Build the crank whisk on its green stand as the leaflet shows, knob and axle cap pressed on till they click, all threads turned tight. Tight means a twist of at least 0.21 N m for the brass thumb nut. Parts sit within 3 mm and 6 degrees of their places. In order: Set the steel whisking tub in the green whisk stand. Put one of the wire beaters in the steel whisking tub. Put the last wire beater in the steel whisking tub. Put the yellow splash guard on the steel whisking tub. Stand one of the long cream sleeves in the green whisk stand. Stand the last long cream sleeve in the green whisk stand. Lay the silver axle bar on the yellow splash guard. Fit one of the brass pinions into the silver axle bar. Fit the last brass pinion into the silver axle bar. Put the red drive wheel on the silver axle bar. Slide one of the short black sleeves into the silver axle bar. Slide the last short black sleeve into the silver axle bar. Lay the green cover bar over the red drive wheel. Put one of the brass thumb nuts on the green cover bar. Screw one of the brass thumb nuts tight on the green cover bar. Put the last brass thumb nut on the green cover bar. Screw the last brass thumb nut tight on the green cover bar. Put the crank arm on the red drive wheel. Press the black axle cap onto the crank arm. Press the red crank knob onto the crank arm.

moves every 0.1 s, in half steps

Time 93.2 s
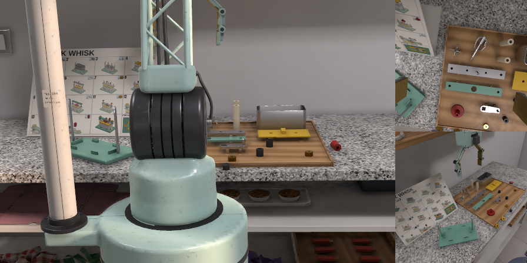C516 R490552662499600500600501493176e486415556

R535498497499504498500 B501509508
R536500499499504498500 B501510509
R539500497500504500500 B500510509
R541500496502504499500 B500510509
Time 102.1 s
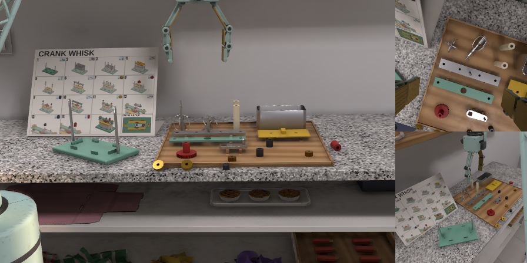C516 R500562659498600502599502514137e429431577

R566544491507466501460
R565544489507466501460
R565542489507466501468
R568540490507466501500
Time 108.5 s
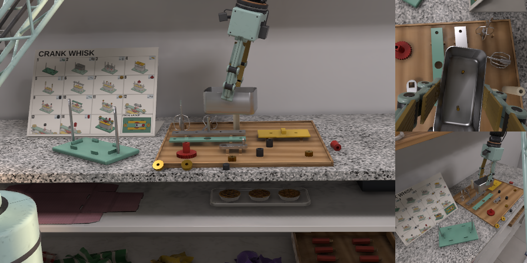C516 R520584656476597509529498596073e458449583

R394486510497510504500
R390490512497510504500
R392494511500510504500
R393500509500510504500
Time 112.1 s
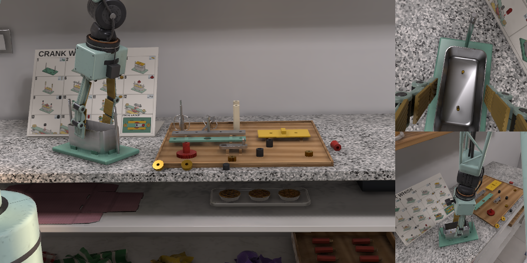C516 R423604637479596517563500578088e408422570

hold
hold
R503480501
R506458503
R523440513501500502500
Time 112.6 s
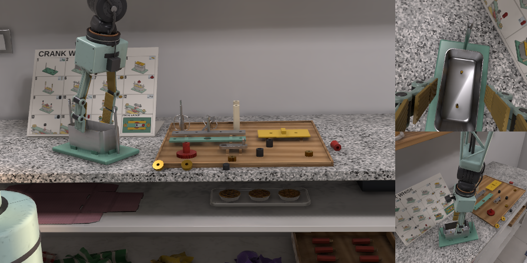C516 R424598637479596518563499578088e406420567

R547438527502498504500
R572448536503496505500
R590464540503496505500
R602480540503496505500
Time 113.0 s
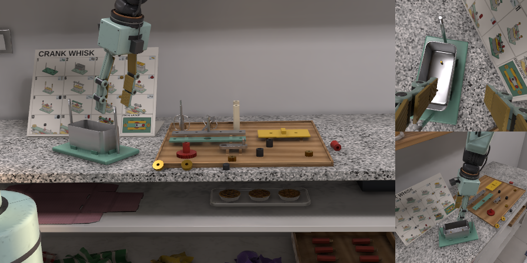C516 R440588645475595519561500579088e410420564

R603486537503496505500
R602492540505496504500
R600494545506498503500
R599498551506498503500
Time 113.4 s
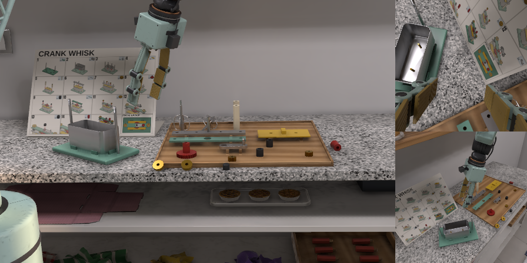C516 R461585654471593520558501581088e424427571

R594502555505498504500
R590510565505496504500
R584512570505496502500
R577516570507498501500
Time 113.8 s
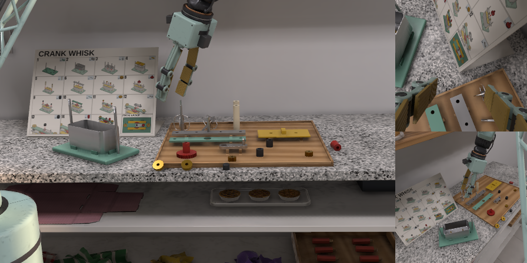C516 R478586665467592520555502583088e440438581

R565516565508500502500
R548514551
R531510536504500500500
R514504517
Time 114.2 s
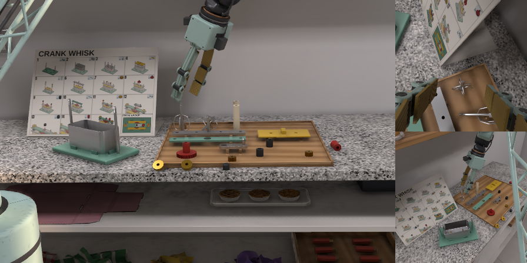C516 R490589677464591521554501584088e449447589

R505504509
hold
hold
R492514502502500499460
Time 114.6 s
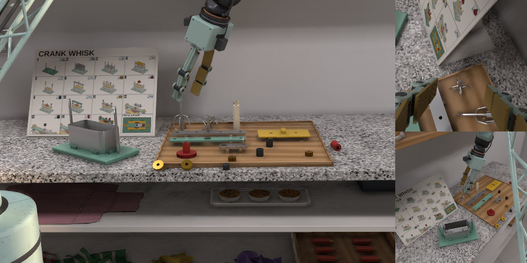C516 R490589677465591523555500584088e449447589

R485530506502500499460
R482540510502500499460
R484538509500500500460
R487534509500500500460
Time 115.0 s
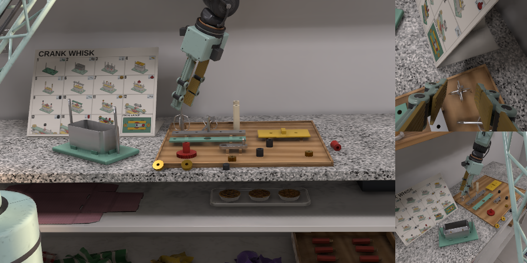C516 R486597679465591523554500584048e449449592

R490528508
R495514503
R498504501
hold
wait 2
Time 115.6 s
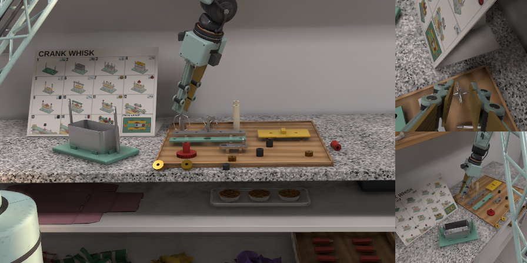C516 R485600680465591523554499584027e450450594

hold
R500500500500500500473
hold
hold
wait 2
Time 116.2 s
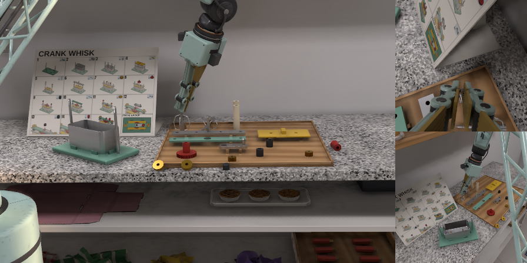C516 R485600680465591523554499584006e450450594

hold
hold
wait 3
R500488500
R500474500
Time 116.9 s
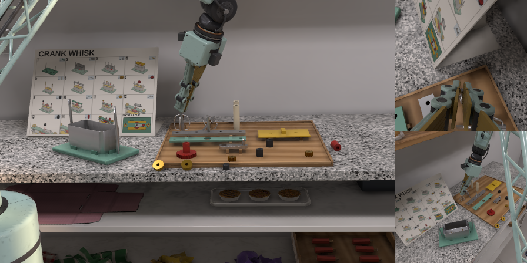C516 R485599680465591523554499584005e450450593

R499466498
R494468494500502500500
R477470479500506500500
R457470460501510502500
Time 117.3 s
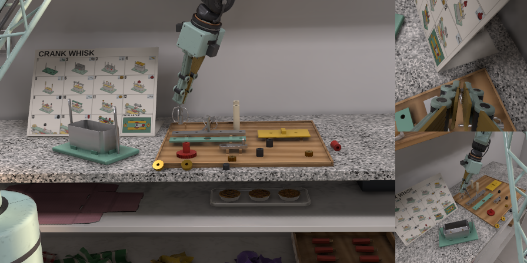C516 R483593678466591524556499583005e446445589

R440466441500512500500
R431464433498514501500
R421462434496516502500
R416462439496514502500
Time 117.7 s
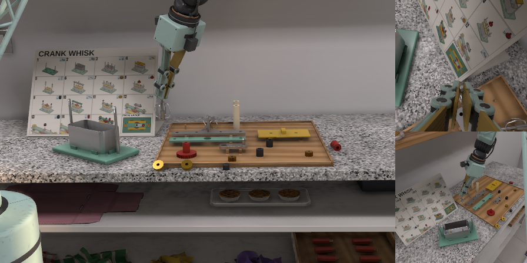C516 R468585664469590530566498575005e432431575

R409464447496514502500
R407466455496514502500
R403468464496512505500
R400470468496512505500
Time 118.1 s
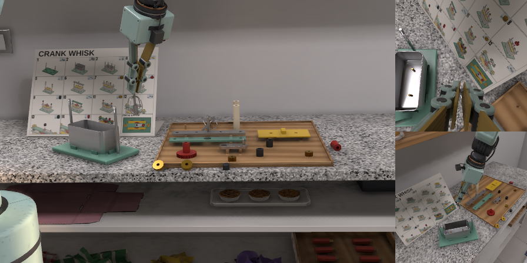C516 R449578654473591533574498567005e414420562

R398472472497512504500
R397474470499512503500
R402494467499514503500
R409520468497514504500
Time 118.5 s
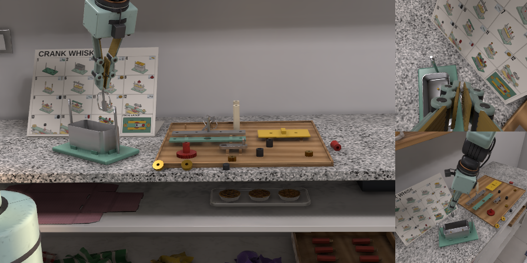C516 R427574647478591535581498558005e398413549

R428548473498512505500
R451564477499508503500
R476560486499504503500
R493544495499502503500
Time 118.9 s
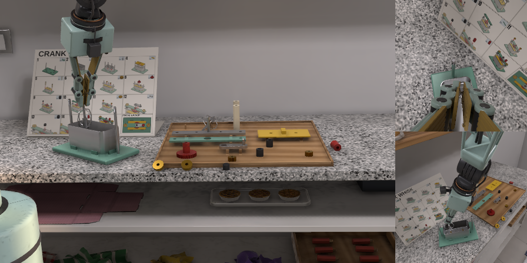C516 R415585642479591537585499552005e396414551

R499522498
R500508500
hold
hold
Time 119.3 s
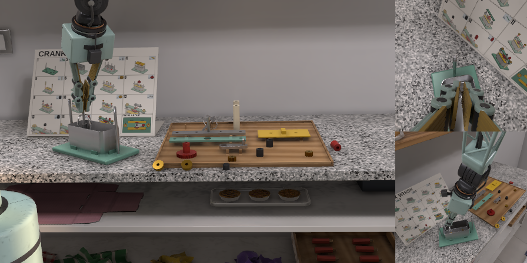C516 R415588642478591536586500552005e398415554

R501508502
R501514502
R501516502
R499512498
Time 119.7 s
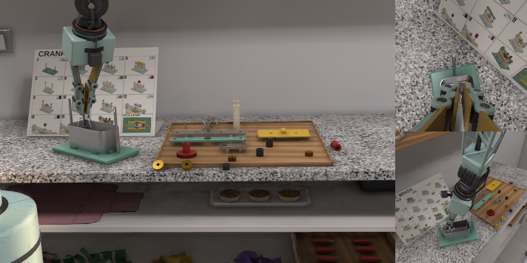C516 R415591642478591536586500552005e399415556

hold
hold
hold
hold
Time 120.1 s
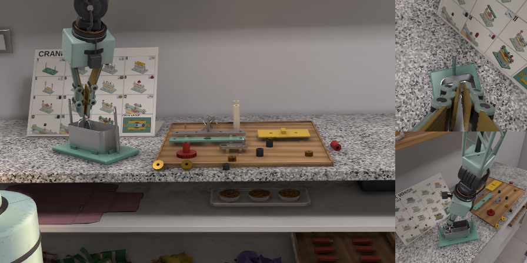C516 R415591642479591536586500552005e400416557

R500514500
R500526500
R501528502
R502520499
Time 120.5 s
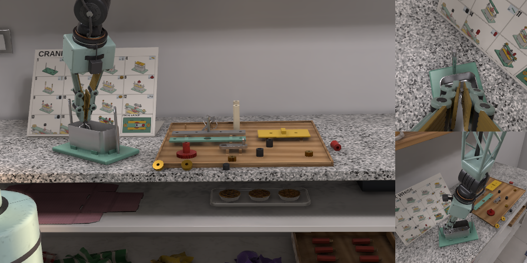C516 R415596642478591536585500552005e402417561

hold
R500504500
R500500500499500498500
hold
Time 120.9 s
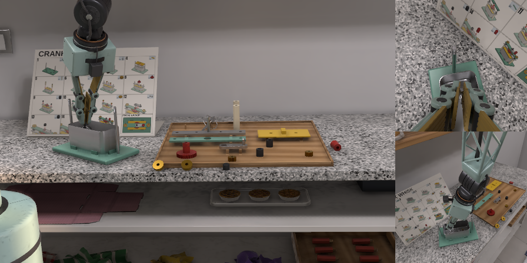C516 R415597642479591536586500552005e403418562

hold
R500500500500500500521
hold
hold
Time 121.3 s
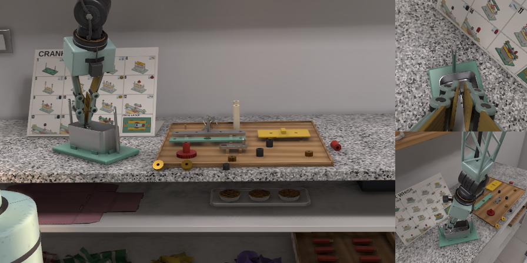C516 R415597642479591536586500552013e403418562

hold
hold
hold
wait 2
R500482500
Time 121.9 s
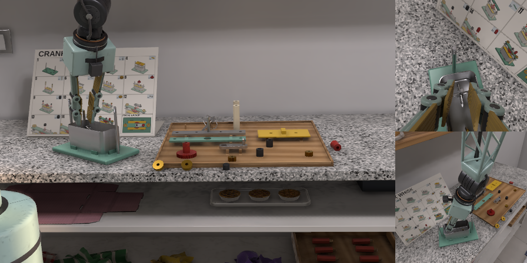C516 R415597642479591536586500552027e403418562

R501460502
R511442503500504500500
R529438511497510499500
R554444520496518500500
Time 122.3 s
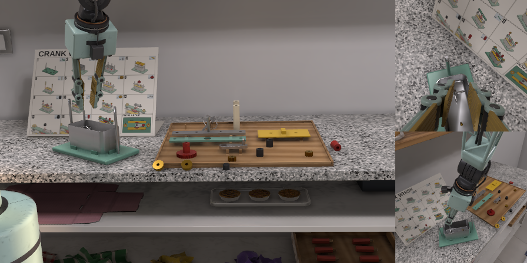C516 R418586643480591536587500549027e397414553

R581454531495526498500
R595468537494530497500
R598478537494530497500
R599498539494532497500
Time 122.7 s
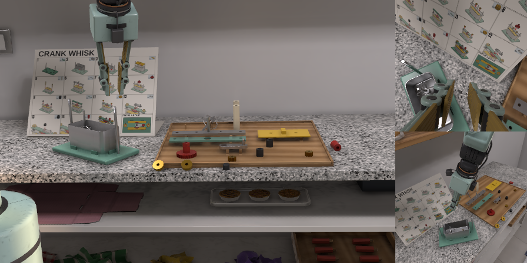C516 R440578651489593535596501528027e400415553

R599516539494534497500
R595534537494534497500
R594544535494532497500
R592550534494530497500
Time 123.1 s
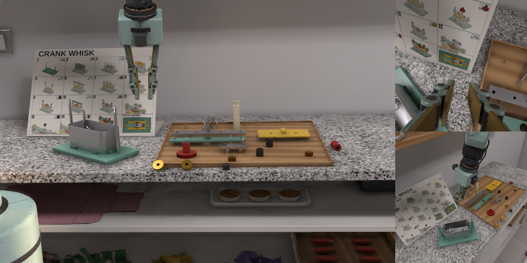C516 R460585659496595530600503505027e411420565

R592552534494530497500
R590552535495532496500
R590552535495532496500
R589552533494532494500
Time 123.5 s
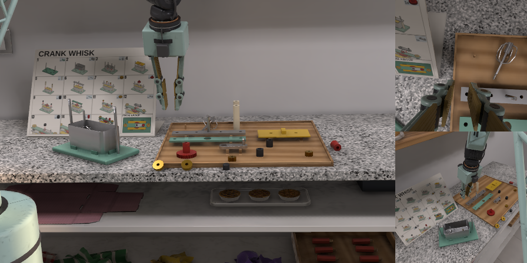C516 R479596666502597525598503482027e424429578

R589552533493530495500
R583548530494528497500
R574544528495526496500
R557534521497520495500
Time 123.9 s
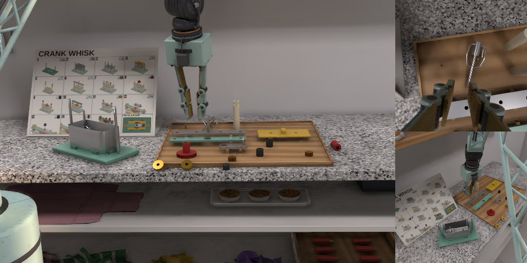C516 R496605672506598519593501463027e435440590

R538522516500514496500
R520512507
hold
hold
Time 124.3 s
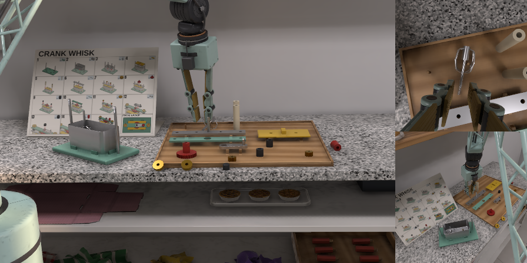C516 R500607674508598519591500459027e438443593

hold
R499512503499498498500
R502524504
R503532505500498500500
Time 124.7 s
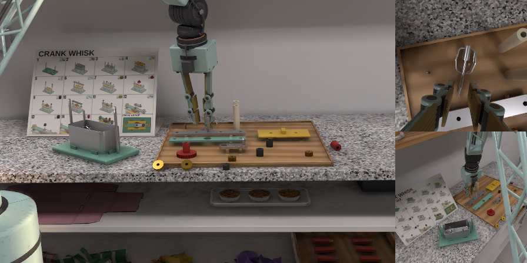C516 R500610674508598518592500460027e439444594

R502532504
R502528504
R502522504
R501510502
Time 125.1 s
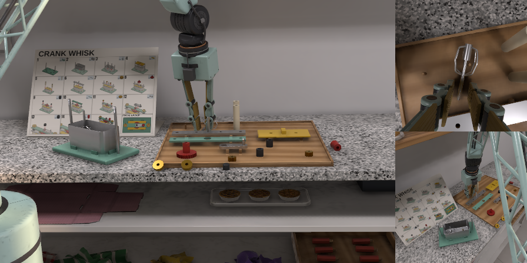C516 R500616675508598519592500461027e441447597

hold
R500500500
hold
R500502500500500500473
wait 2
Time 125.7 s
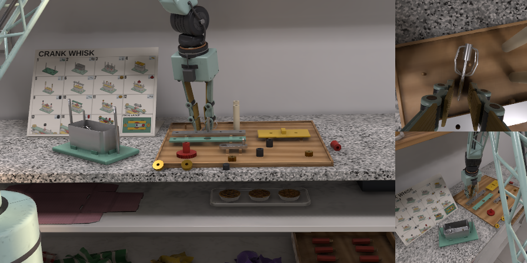C516 R500616675508598519592500461027e442447597

hold
hold
hold
hold
hold
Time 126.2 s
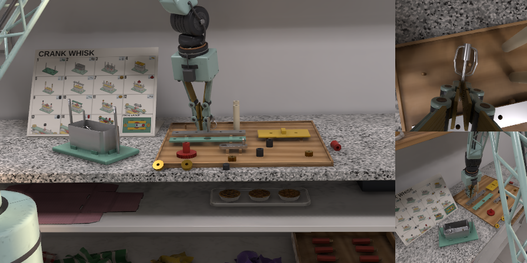C516 R500616675508598519592500461006e442448597

R500486500
R500474500
R497464499
R495466498496502502500
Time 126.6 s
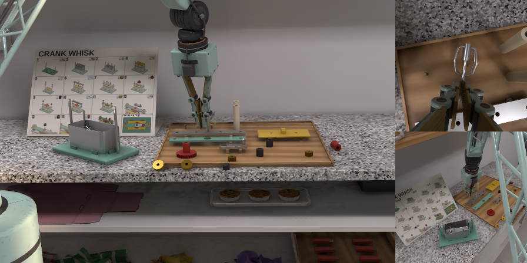C516 R500612675508598519592500461006e440445595

R483468489486508508500
R471472480475516513500
R467472473470518516500
R466474466470518516500
